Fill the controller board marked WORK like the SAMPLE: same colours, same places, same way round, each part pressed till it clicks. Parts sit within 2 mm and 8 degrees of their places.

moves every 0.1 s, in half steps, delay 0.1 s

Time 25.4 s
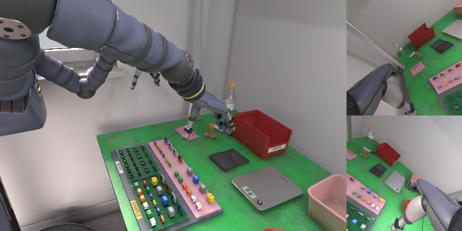C528 R522585394500600500589500546096t515488623i521606624m504606625r487607622l472604602e454503326 L471596507500600500411500454096t515512623i521394624m504394625r487393622l472396602e400607518

hold
R499500498
R500502494500502500500
R501504482500504500500e496512484
R501506471498506501500e493522473
R502510462498508501500e490532465
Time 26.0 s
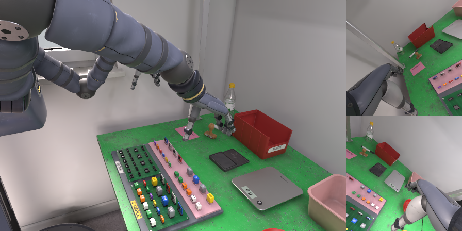C528 R522586393500600500589500545096t515488623i521606624m504606625r487607622l472604602e454504325 L471596507500600500411500454096t515512623i521394624m504394625r487393622l472396602e400607518

R501516454498508501500e488540460
R499522451498510501500e485550454
R496528450497512503500e487562453
R494536453497512503500e486574451
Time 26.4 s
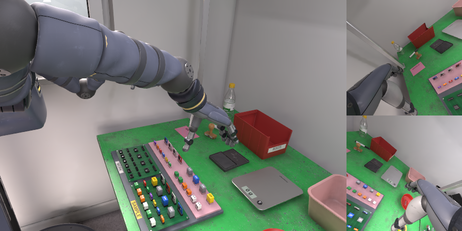C528 R523589383499600499592501539096t515488623i521606624m504606625r487607622l472604602e451513316 L471596507500600500411500454096t515512623i521394624m504394625r487393622l472396602e400607518

R490542461497510503500e491584456
R488550470498508505500e493594462
R487554484499508507500e499604472
R485556500499506507500e507614484
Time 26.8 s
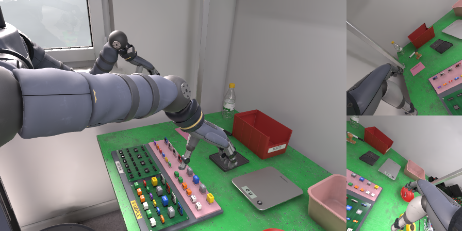C528 R520598375496600498595504532096t515488623i521606624m504606625r487607622l472604602e449531307 L471596507500600500411500454096t515512623i521394624m504394625r487393622l472396602e400607518

R483556518498502505500
R485554537497500503500e519616509
R485548552497498503500e525618524
R486536571498494501500e531614539
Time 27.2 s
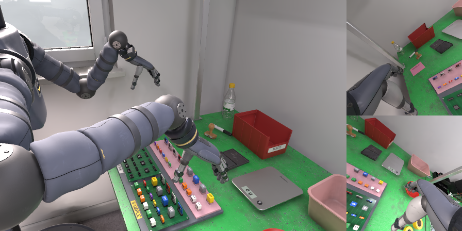C528 R517610378492600497595509529096t515488623i521606624m504606625r487607622l472604602e451555306 L471596507500600500411500454096t515512623i521394624m504394625r487393622l472396602e400607518

R485528580498494501500e537602552
R484516587497492499500
R484504593496490495500
R484496593497490493500
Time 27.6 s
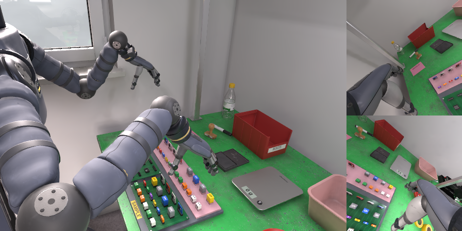C528 R514616394491600495594510533096t515488623i521606624m504606625r487607622l472604602e459577316 L471596507500600500411500454096t515512623i521394624m504394625r487393622l472396602e400607518

R484486591497490493500
R481480586499492492500
R483476579498492490500
R483476568498492490500
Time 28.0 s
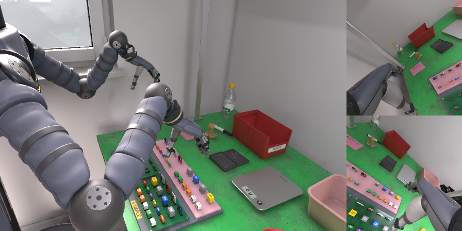C528 R511614414497600493592505539096t515488623i521606624m504606625r487607622l472604602e468589333 L471596507500600500411500454096t515512623i521394624m504394625r487393622l472396602e400607518

R484476556499494492500
R486478545500494494500e515514552
R488482533500496496500
R492488523500498496500
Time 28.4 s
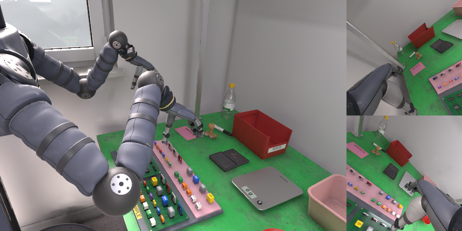C528 R508609426504600491590500544096t515488623i521606624m504606625r487607622l472604602e473592346 L471596507500600500411500454096t515512623i521394624m504394625r487393622l472396602e400607518

R498494510
R499498503
hold
hold
hold
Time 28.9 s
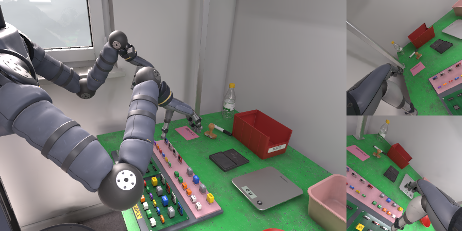C528 R507607429506599491590498545096t515488623i521606624m504606625r487607622l472604602e474593349 L471596507500600500411500454096t515512623i521394624m504394625r487393622l472396602e400607518

Ri501500500r500492501l500499501
Ri502500500m501500500r500462496l502480507
Ri502500500m502500500r502438471l505448498
Rm502500500r502448450l507438471
Rr503475452l505460452
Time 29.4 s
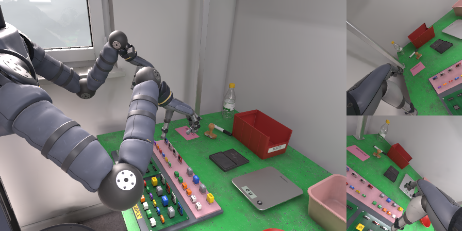C528 R507607429506599491590498545096t515488623i523605624m505606625r488552605l475564606e474593349 L471596507500600500411500454096t515512623i521394624m504394625r487393622l472396602e400607518

hold
Rl500501483
Rl501500498
R499504503t500508501i500489501m500492500r500500499l500500498 L507494495503502497500
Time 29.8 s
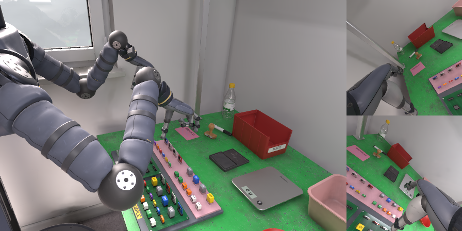C528 R507607429506599491590498545096t515488623i523606624m506606625r490540567l479539561e474593349 L471596507500600500411500454096t515512623i521394624m504394625r487393622l472396602e400607518

R496512506497500499500t500512501i500485501m500488500 L520484485504506490500
R493522514495500498500t500512501i501487500m500488500l500501498 L533474475508510484500
R492534523495500498500t500512500i501489500m500488500 L545464466510512476500e518480506
R489540531495500498500t500513500i500488500m500488500 L550458458511512474500e518474512
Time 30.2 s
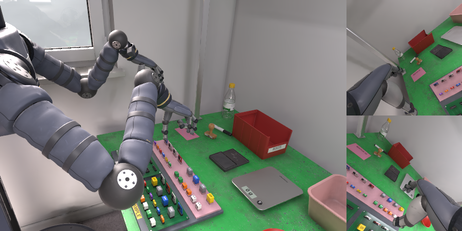C528 R506611431507599489589499545077t515500624i524590625m506594625r490540566l479539560e474594351 L476592504509600504409510459096t515512623i521394624m504394625r487393622l472396602e402606517

R485542537494502496500t500512500i500488500m500488500 L548454454510514472500e520478502
R482538540494502496500t500512500i500488500m500488500 L545452451510514472500e521478504
R483534542494500496500t500511500i500488500m500488500 L541450448509514470500e521472509
R484532545494500496500t500510500i500488500m500488500 L539448447509514470500e521474504
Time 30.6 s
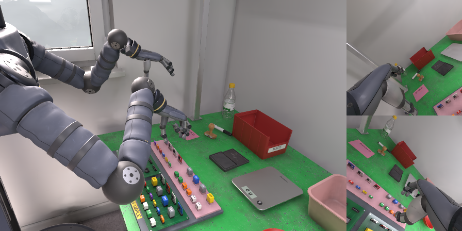C528 R503619439509598485590498544046t515516624i524574625m506578625r490540566l479539559e473598358 L487582494530595510410531470096t515512623i521394624m504394625r487393622l472396602e407600519

R482530546494502496500t500509500i500489500m500488500 L535448444507514471500e521468509
R480528547493502494500t500510500i500494500m500490500 L532446446506514472500e520468507
R481526549493500494500t500509500i500497500m500494500 L528444454506512472500e518466512
R479524550491500495500t500504500i500499500m500497500 L523446467506508472500e514468514
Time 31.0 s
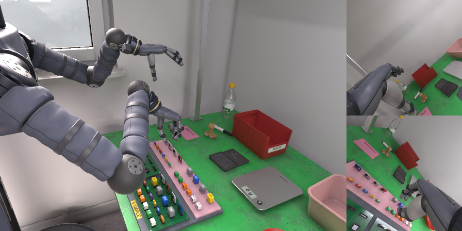C528 R499626449512597480590498543021t515528625i524563626m506564626r490540566l479539559e473602369 L496570482550586512416551481096t515512623i521394624m504394625r487393622l472396602e411594520

R479524550492502497500t500503499i500497499m500497499 L517452489505504474500e505478513
R480522551494502496500t501515495i499492497m500492496r500501498l500500498 L513462499503502481500
R480522551493500494500t500501500i499500500m501500500r500501500l501500500 L508472503503500486500
R479522550493500494500i500503501m500502501l500500501 L504484500
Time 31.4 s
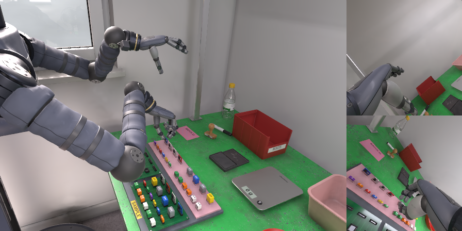C528 R495631460515595474590497543004t516538622i523557624m506558623r490540565l479539558e471604381 L500560479564576513425565485096t515512623i521394624m504394625r487393622l472396602e413588522

R479522550494502496500m500504502r500500501l500500501
R479524550494502496500 L500498500
R481524549494500496500
R481526549495500498500
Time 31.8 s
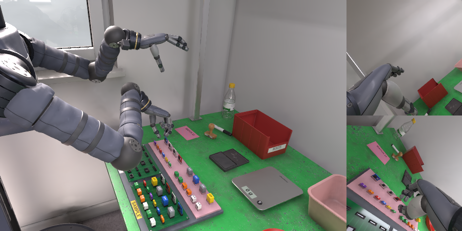C528 R491636470518593469591496542014t515532624i524561625m506561625r490540566l479539560e468605394 L500559480565575513427567485096t515512623i521394624m504394625r487393622l472396602e414588522

R481528549495500498500
R482530544497500497500e480496547
R484534541497500497500e481496543
R488542533e480502534
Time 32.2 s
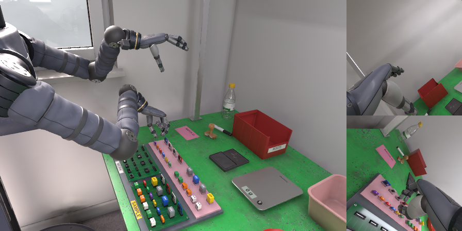C528 R487642480520592466591496542015t515532624i524561625m506561625r490540566l479539560e463605405 L500558480565575513427567485096t515512623i521394624m504394625r487393622l472396602e414588522

R490550524
R494552511500500500500
R497552503e488510503
R500544500e498502501
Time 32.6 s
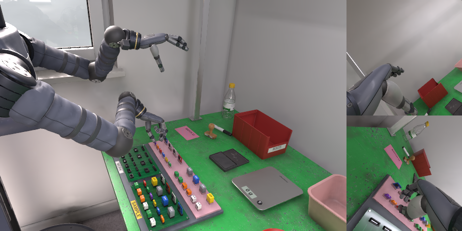C528 R485653484520591464591496542015t515532624i524561625m506561625r490540566l479539560e459606410 L500559480565575513427566485096t515512623i521394624m504394625r487393622l472396602e414588522

R500532500e504496500
R502518499e504494500
R500508500
hold
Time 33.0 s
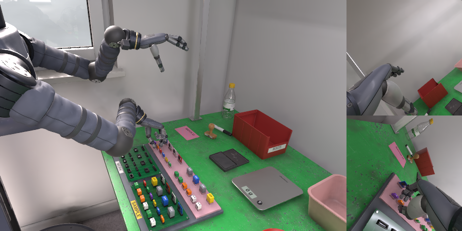C528 R486659484520591465591496542015t515532624i524561625m506561625r490540566l479539560e459606410 L500558480565575513427567485096t515512623i521394624m504394625r487393622l472396602e414588522

hold
R500500500
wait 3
R499502498t500505500i500495500m500495500
hold
Rt500505500i500495500m500495500
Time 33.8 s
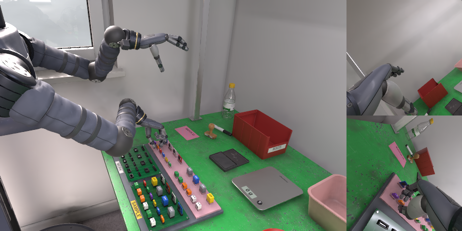C528 R485659484520591465591496542013t515533624i524561625m506560625r490540566l479539560e459606410 L500559480565575513427566485096t515512623i521394624m504394625r487393622l472396602e414588522

Rt500505500i500495500m500495500
R500492500t500504500i500495500m500495500
R500482500t500501499i500499499m500499499
R499468498t501507497i499497498m500498498r500500499l500500499
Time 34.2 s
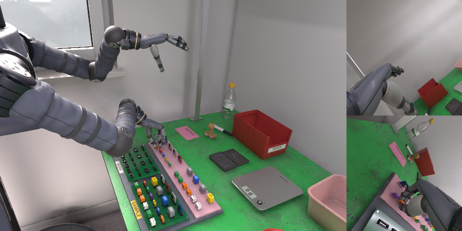C528 R485659484520591465591496542003t515537625i524555626m506555626r490540566l479539560e459606410 L500559480565575513427566485096t515512623i521394624m504394625r487393622l472396602e414588522

R497460493t501513495i499496498m499496497r500500497l500500497
R490470465t501515495i498494498m499494497l501500497
R480484437t501513496r500500497
R472496412m500493497r500500497l501501498
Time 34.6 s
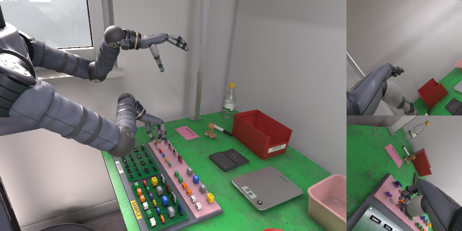C528 R484652481520591465591496542001t515539624i524555625m506555625r490540564l479539557e461606407 L500559480565575513427567485096t515512623i521394624m504394625r487393622l472396602e414588522

R468498401i499493497l501500498e516518413
R466502397r500500497l500500498e513514410
R467502399r500500497l500500498e506512411
R468502401501502502500e502510410
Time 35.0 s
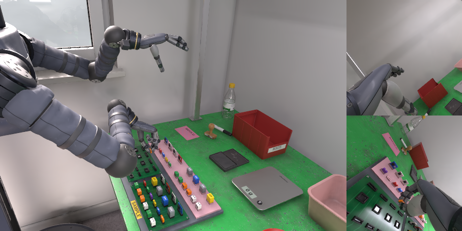C528 R478651461521592465591496542001t515539624i523555625m506555625r491540561l479540555e464610389 L500559479565575513427566485096t515512623i521394624m504394625r487393622l472396602e414588522

R471502408505502502500r500501497l500501498
R478508425511500506500
R484514446516500508500
R492516471519500509500r499501499l500501499
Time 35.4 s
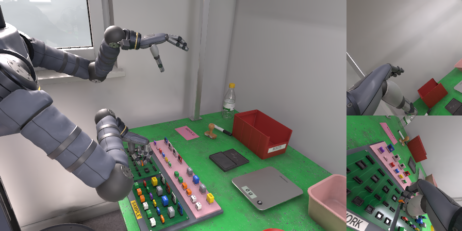C528 R472652442518593470591496542001t515539624i524555625m506555625r491541557l479541552e464611369 L500559480565575513427566485096t515512623i521394624m504394625r487393622l472396602e414588522

R497516488516500508500
R501512497510500504500
R502506499i499494498r500501499
R500502500
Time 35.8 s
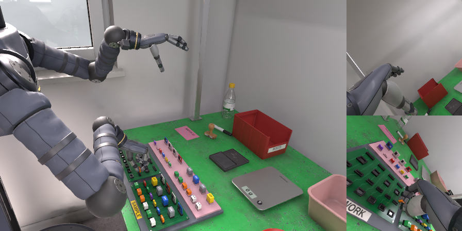C528 R471655439513597481591496541001t515539624i524555625m506555625r490542557l478541551e462611359 L500559480565575513427566485096t515512623i521394624m504394625r487393622l472396602e414588522

hold
hold
hold
hold
R496506502500500496500t503519492i498490496m499490495
